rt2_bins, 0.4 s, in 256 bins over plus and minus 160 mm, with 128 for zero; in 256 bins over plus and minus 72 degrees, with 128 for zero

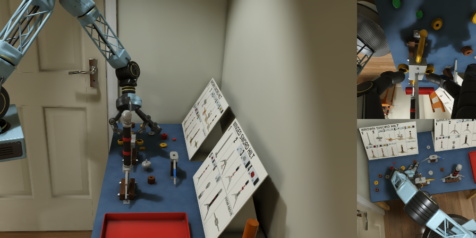R 605 47 115, -14 -49 -86, 94 -34 5, 51, tips 0 -38 161, 30 122 159, 0 36 162, -30 125 157. Camera 113 -1361 791, 42 82 -37, 90 -44 4

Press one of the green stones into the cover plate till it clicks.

0 129 193 130 137 125 136 168 128 128 128 128 128 128 128 128 128 128 128 128
